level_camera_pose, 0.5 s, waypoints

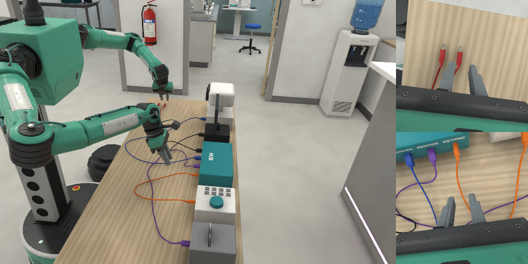R -89 647 858, 35 94 -3, -9 1 -100, 25. L -171 692 1518, 5 91 40, 99 0 -12, 25. Base. Camera 1573, 2 52 86, 100 -4 0
R478662465535594497491501400025 L457673629505591540599500488025 B500500500

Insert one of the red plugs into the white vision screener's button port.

R477662464534594497491500400025 L457674630504591541600500492025
